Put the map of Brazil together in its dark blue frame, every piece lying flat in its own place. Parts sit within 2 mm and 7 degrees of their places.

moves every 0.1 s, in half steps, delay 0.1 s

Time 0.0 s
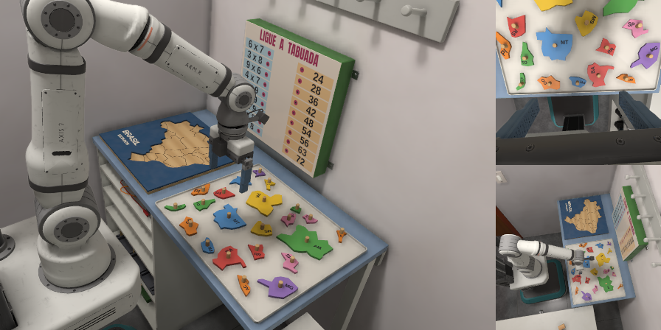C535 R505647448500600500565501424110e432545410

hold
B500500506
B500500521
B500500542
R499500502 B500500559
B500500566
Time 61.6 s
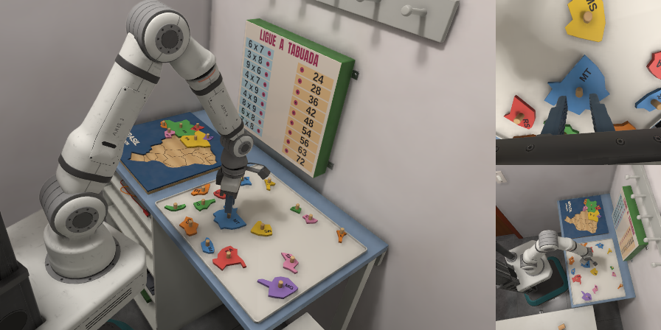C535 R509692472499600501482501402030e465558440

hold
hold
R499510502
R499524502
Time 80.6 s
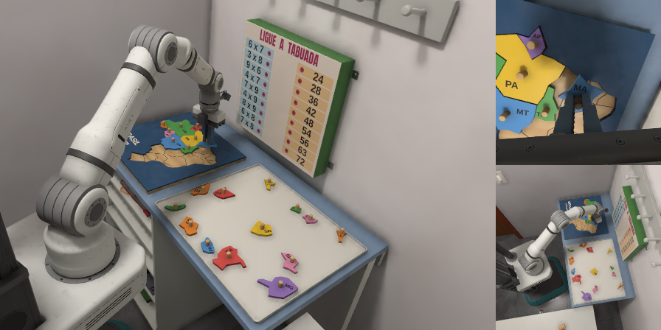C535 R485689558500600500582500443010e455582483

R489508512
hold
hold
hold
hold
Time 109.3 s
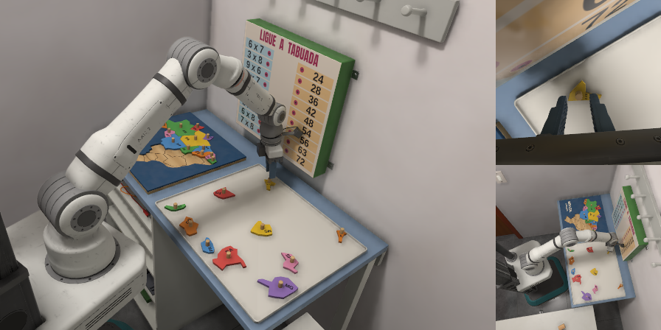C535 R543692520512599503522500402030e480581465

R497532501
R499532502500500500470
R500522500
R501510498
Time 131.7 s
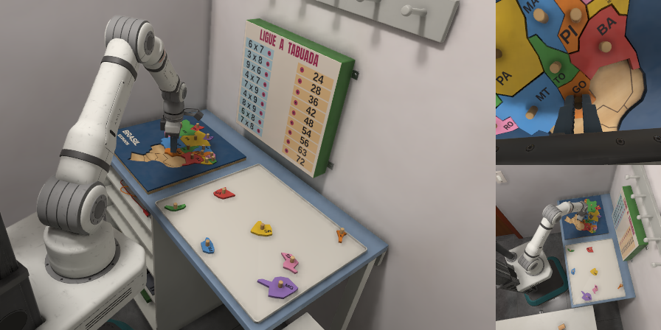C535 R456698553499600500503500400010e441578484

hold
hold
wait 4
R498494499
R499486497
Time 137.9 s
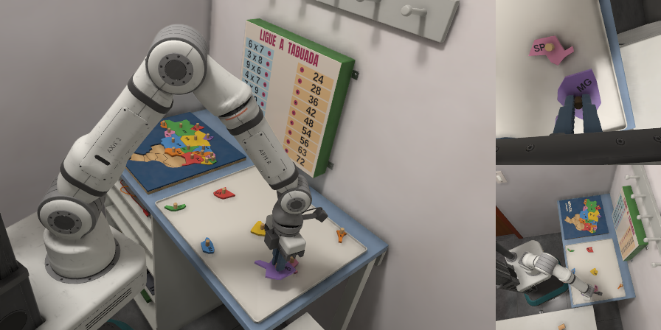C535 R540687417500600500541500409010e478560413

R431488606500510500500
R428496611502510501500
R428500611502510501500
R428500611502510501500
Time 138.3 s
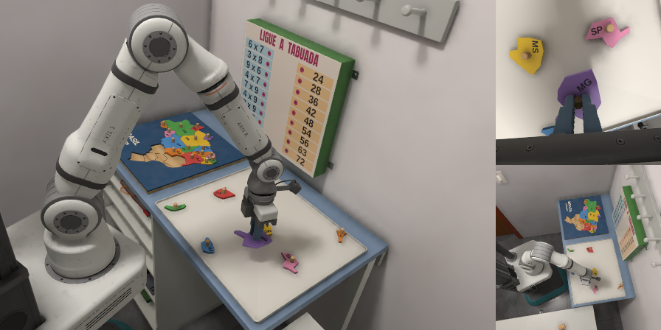C535 R525685440500600500534500406010e468555422

R427500613502510501500
R427500613502510501500
R429500614502510501500
R427500613502510501500
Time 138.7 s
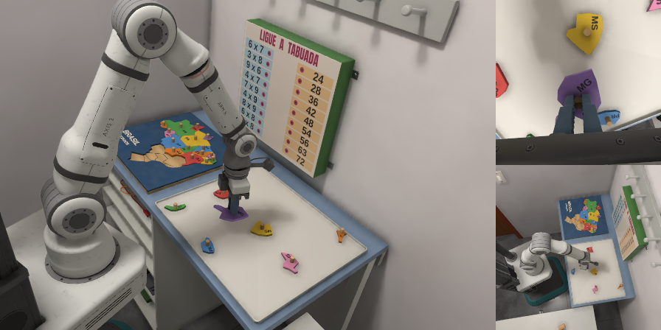C535 R509685464501600500527500404010e460554432

R427500613502510501500
R427500613502512501500
R429500614502512501500
R429502614502510501500
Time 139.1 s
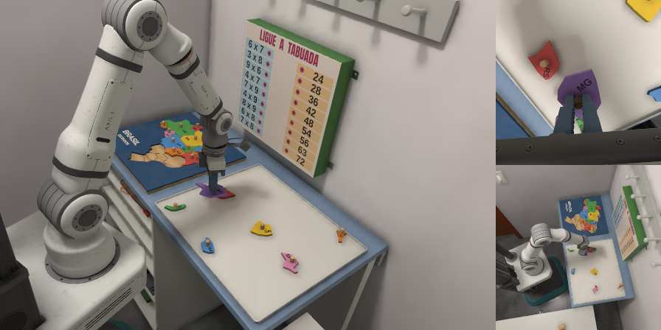C535 R493685488500600500519500402010e454554443

R429502614501510503500
R429502614501510503500
R429504614502510501500
R429506614502510501500
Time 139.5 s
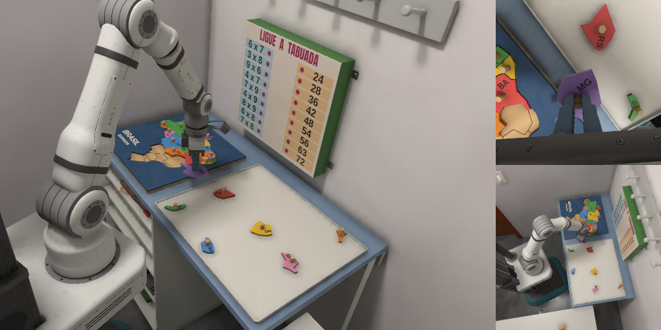C535 R478685512500600500512500401010e449558455

R430512612502510501500
R434518608502510501500
R446520587502508501500
R461518563502506501500
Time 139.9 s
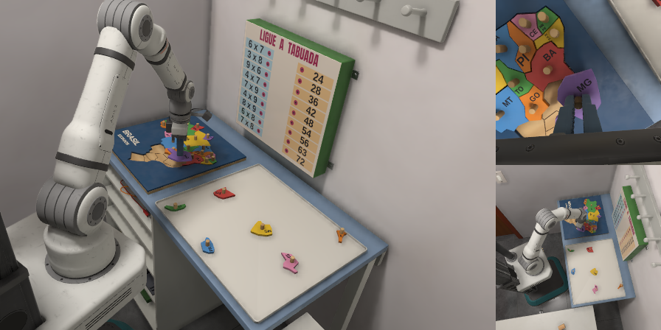C535 R463688535500600500504500400010e443564468

R479514534
R492510514
R498504504
hold
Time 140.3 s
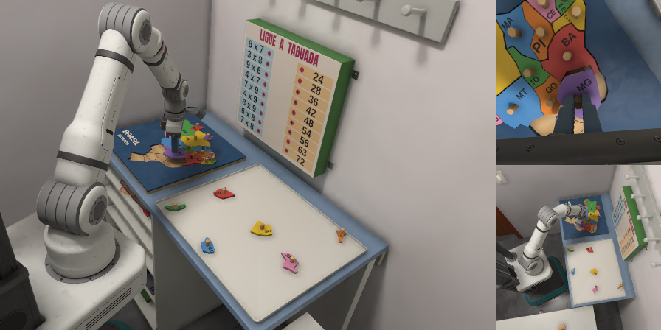C535 R459691541499600500502500400010e441569475

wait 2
R500506500
R500514500498502499500
R500522500
R500526500
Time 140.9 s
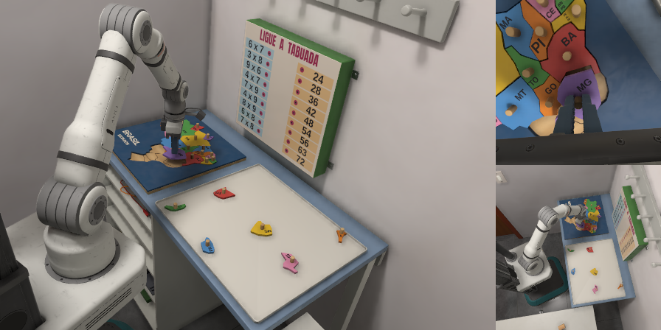C535 R459692541499600500502500400010e441570476

R500524500
R500518500
R500512500
R501508498
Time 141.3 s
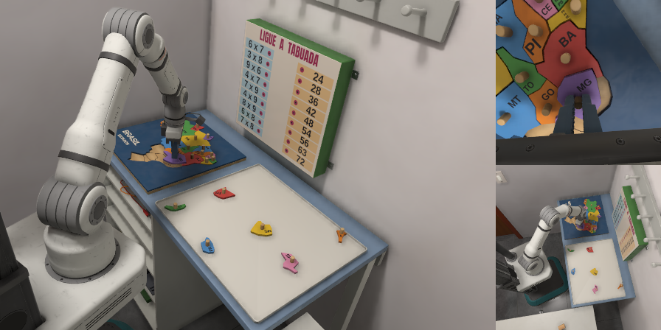C535 R459697541500600500502500400010e442572478

R500504500
hold
hold
R498500499500500500510
R501500498500500500509
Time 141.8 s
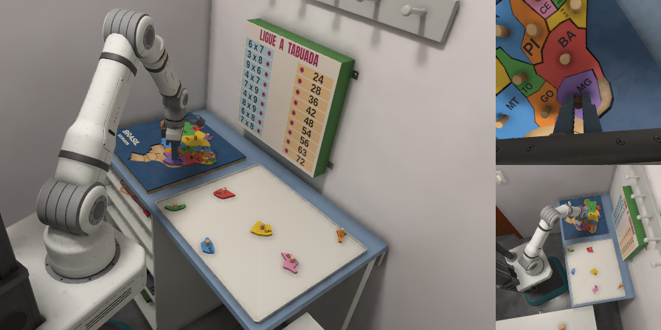C535 R459698541500600500502500400010e442572479

hold
R500500500
hold
hold
hold
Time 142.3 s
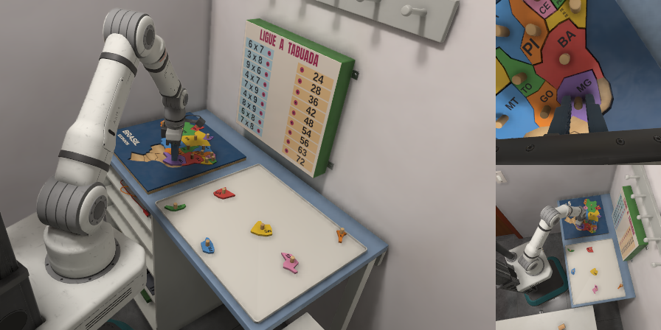C535 R459698541500600500502500400019e442572479

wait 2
R500494500
R500486500
R501474498
R501464494500498500500
R503460474500490500500
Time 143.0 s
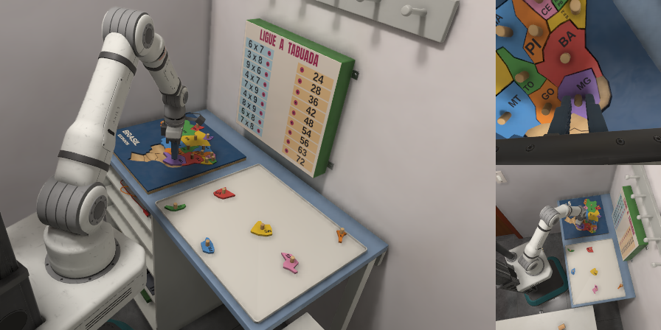C535 R459695541500600500502500400019e442571477

R506462451500484500511
R513470423500474500500
R516480399500466500500
R515490385500462500500
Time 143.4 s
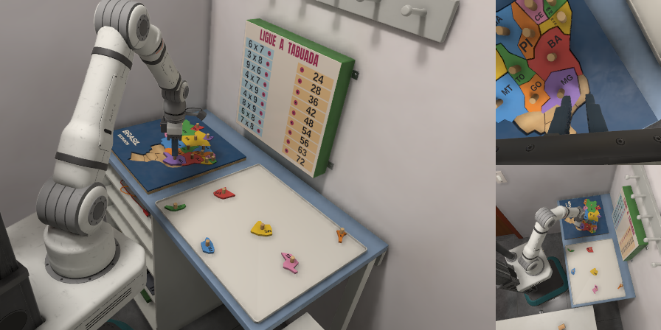C535 R461688531500600500514500401023e441563468

R515496381500460500500
R518502380498460499500
R518506380498460499500
R517512382498460499500
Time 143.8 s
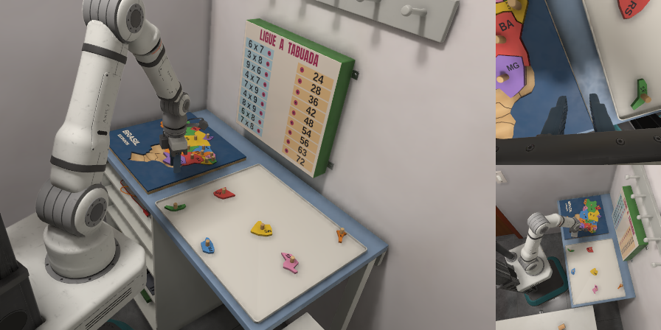C535 R464687506500600501542501409030e442555453

R515518390498464499500
R512520411498470499500
R509520437499478502500
R506516464499488502500
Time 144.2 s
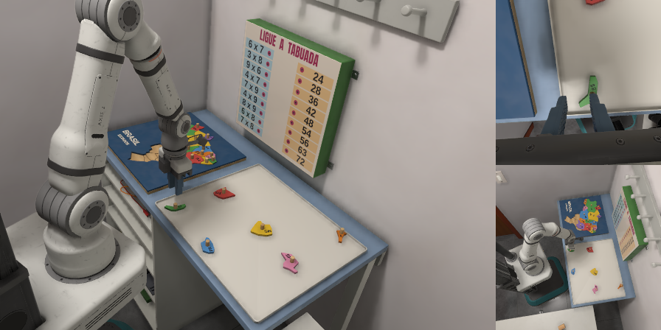C535 R468690483500600501564500423030e443551443

R503510486498496499500
R502504496
hold
R500500500500500500500
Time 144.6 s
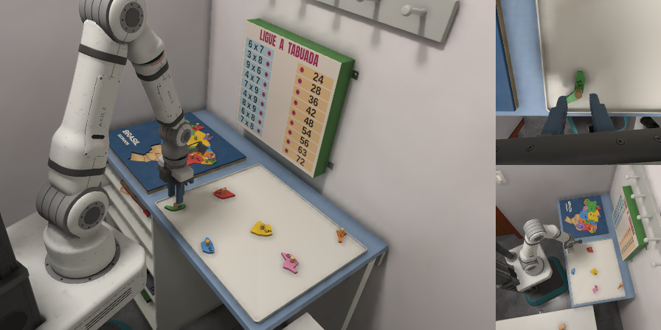C535 R468693478500600500568500427030e445551442

hold
R500502500
R498512499
R498524499
R500532500
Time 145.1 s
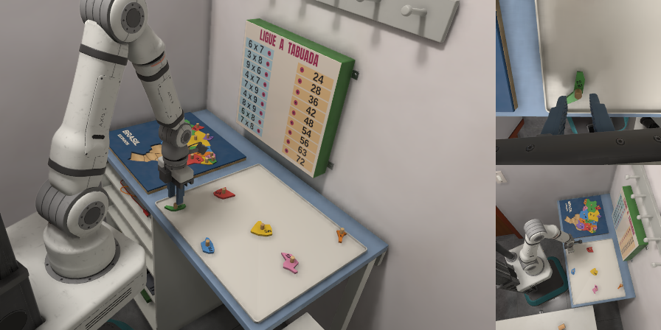C535 R468694478500600500568500427030e445552443

R500532500500500500470
R500522500
R500510500
hold
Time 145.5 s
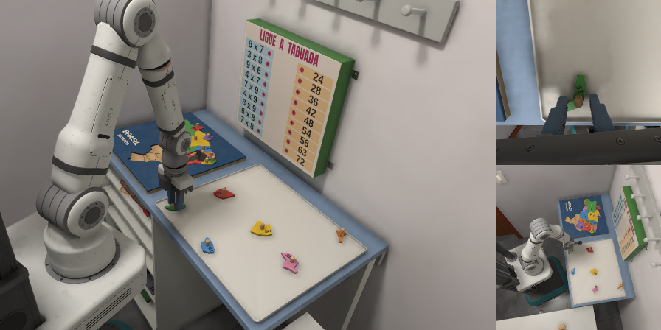C535 R468700478500600500568500427029e449555449

hold
hold
hold
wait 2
R500490500
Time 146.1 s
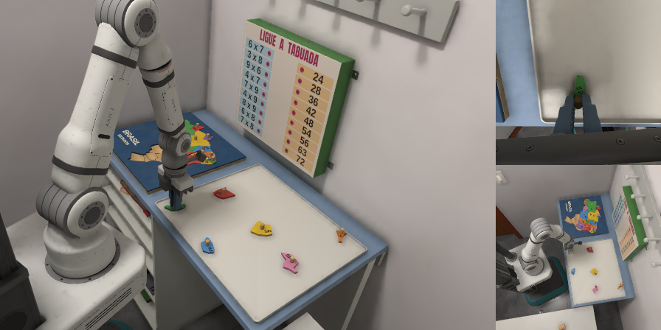C535 R468700478500600500568500427010e449555449

R500480500
R499466502
R499456506
R496452525500504500500
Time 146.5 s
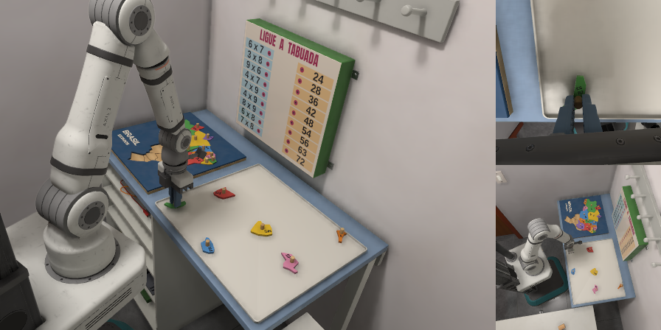C535 R468696478500600500568500427010e447553446

R491454550500508500500
R484464583500514500500
R481476606500518500500
R478492620500520500500
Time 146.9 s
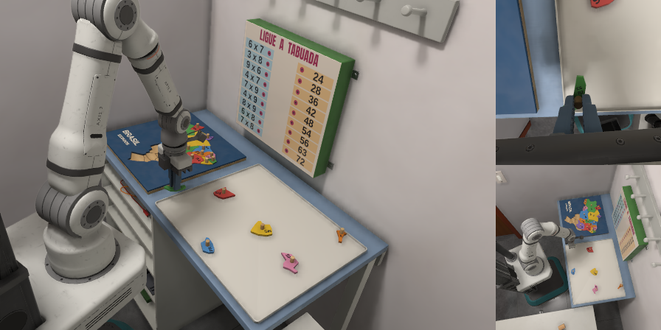C535 R466687489500600500564500423010e441551443

R477502626502522501500
R475512625502522501500
R477518617502520501500
R482520595502516501500
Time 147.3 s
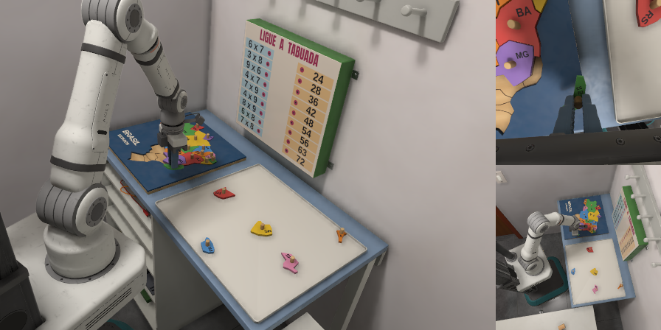C535 R461686515500600500551499414010e440557458

R488518568502510501500
R493514537502506501500
R497508514
R501504503
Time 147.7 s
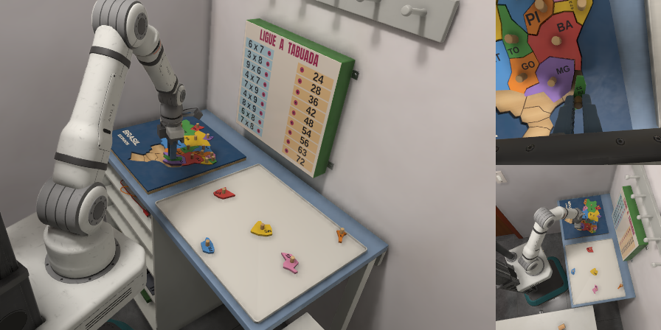C535 R458690530500600500543500410010e440564469

hold
hold
hold
R500506500
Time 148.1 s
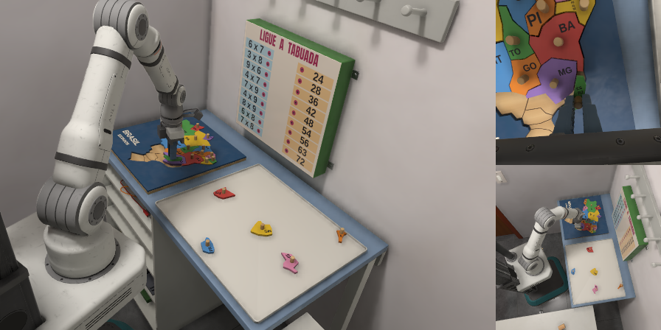C535 R458691531500600500543500410010e440564469

R500514500
R500522500
R498526499
R499524497
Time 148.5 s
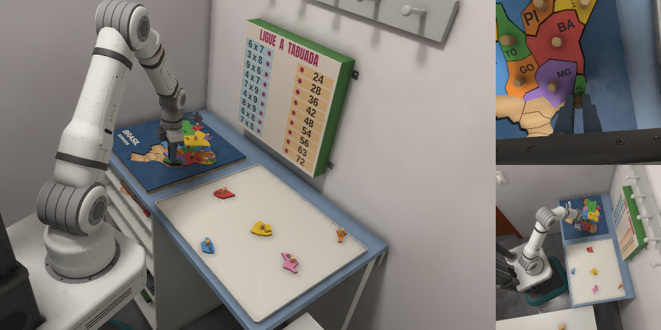C535 R458694531500600500543500410010e441566471

R500518500
R500512500
R500508500
hold
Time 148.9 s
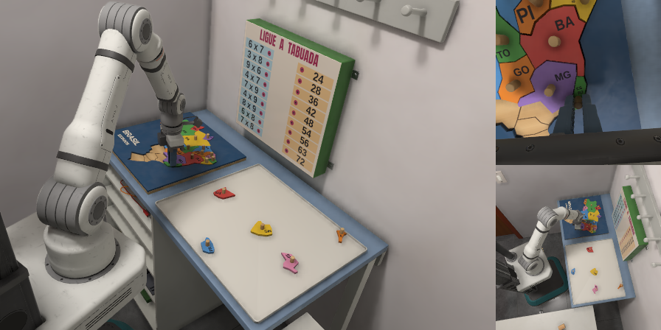C535 R458698531500600500543500410010e442568473

hold
hold
R500500500500500500510
R500500500500500500509
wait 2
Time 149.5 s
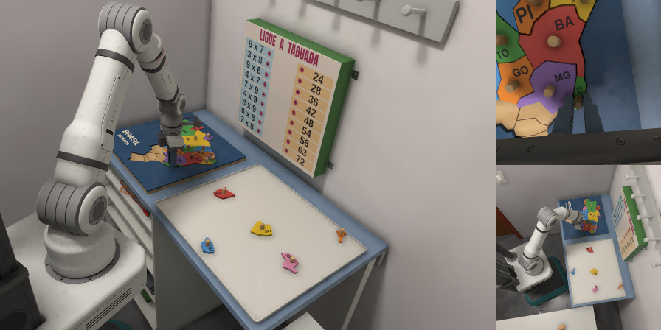C535 R458698531500600500543500410017e442568474

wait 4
R500494500
R501484498
R501472498
R505464496
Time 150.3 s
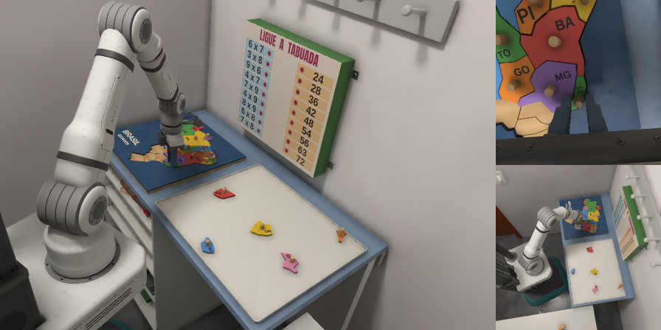C535 R458697531500600500543500410019e442567473

R518462485500502500500
R536464467500502500511
R557470447500502500500
R576478432500504500500
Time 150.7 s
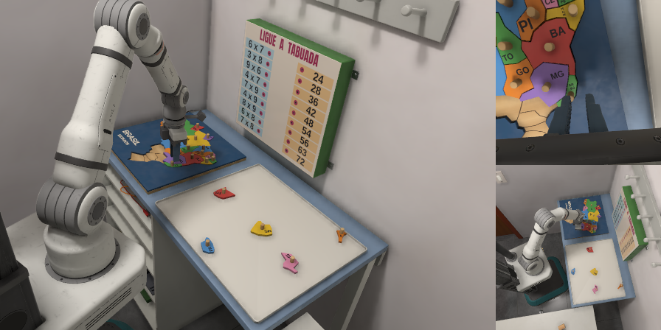C535 R462689527500600500542500409019e442563466

R585490423498506499500
R590498419498506499500
R590500419
R589500416500504500500
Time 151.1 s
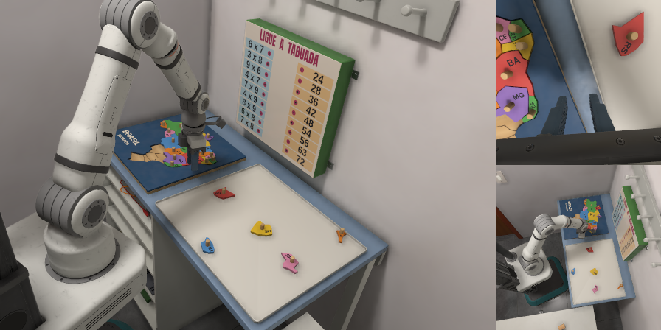C535 R480686512500600500539500408030e449559457

R590500419500506500500
R590500419499506497500
R590500419499504497500
R591500417498504499500
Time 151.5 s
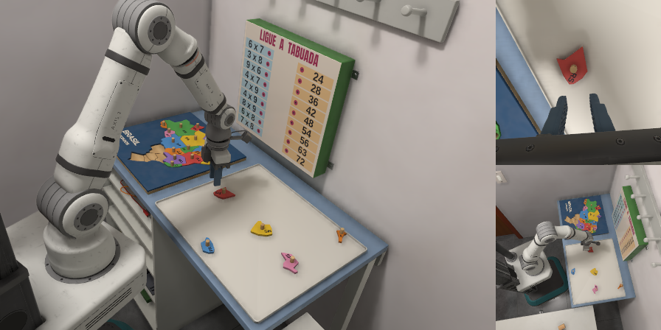C535 R499687494499600501535501406030e458558448

R592502418498504499500
R591508420498504499500
R588514423500506500500
R584518425
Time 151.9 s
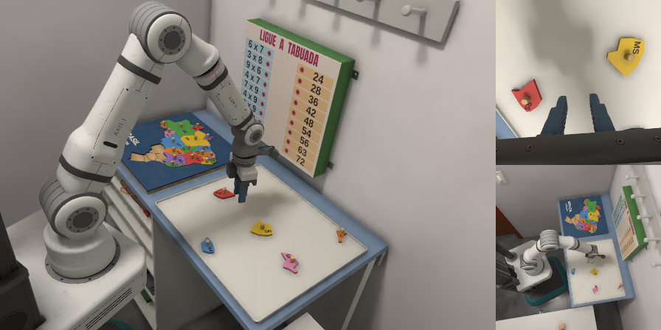C535 R518687477500600501533501405030e467559441

R568520439498504499500
R549520456
R529514477
R512510491
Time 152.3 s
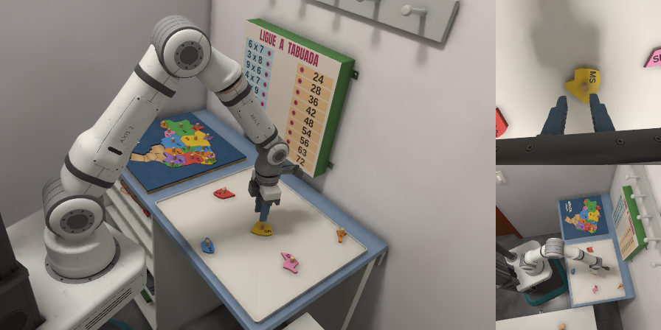C535 R533691463499600500530501404030e477563437

hold
hold
hold
R498512499
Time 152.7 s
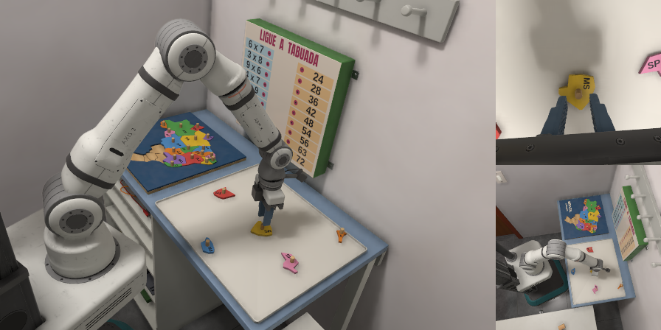C535 R535693462500600500530500404030e478564436

R498524499
R500532500
R500532500500500500470
R499524502
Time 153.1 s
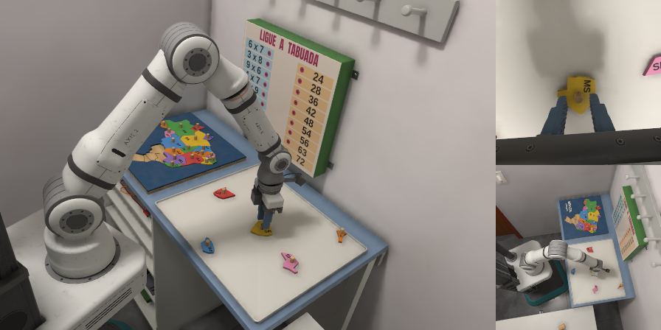C535 R535697462500600500530500404030e481566437

R500510500
R500502500
hold
hold
